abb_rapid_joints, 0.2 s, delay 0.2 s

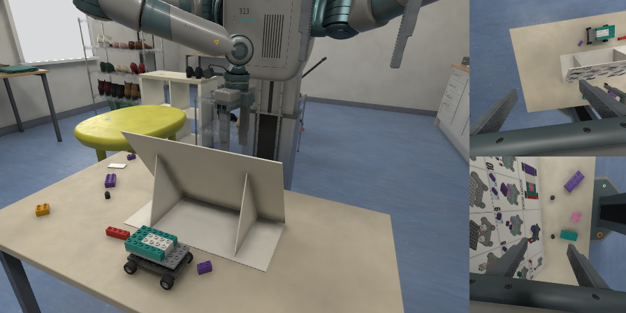R joints 94 8 -111 127 81 -72 41, 375 24 945, 0 0 -100, -98 19 0, 82. L joints 114 50 -95 107 109 -99 58, 551 287 1215, 0 0 -100, 0 -100 0, 128. Torso joints 781. Base. Camera 1050 301 1249, -84 -34 -42, -39 92 3
T_ROB_R: MoveAbsJ [94.3,8.0,-110.6,126.8,81.0,-71.7,40.5], vmax, fine, tool0;
T_ROB_R: g_MoveTo 81.8;
T_ROB_L: MoveAbsJ [114.3,50.4,-94.9,107.4,108.8,-98.5,57.8], vmax, fine, tool0;
T_ROB_L: g_MoveTo 128.0;
Set_torso [780.9];
Set_base [0.0,0.0,0.0];

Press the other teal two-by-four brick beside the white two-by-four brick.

T_ROB_R: MoveAbsJ [82.0,0.3,-119.2,125.2,65.4,-71.8,54.1], vmax, fine, tool0;
T_ROB_L: MoveAbsJ [114.2,50.4,-94.9,107.5,108.8,-98.4,57.9], vmax, fine, tool0;
Set_base [0.0,0.1,0.0];
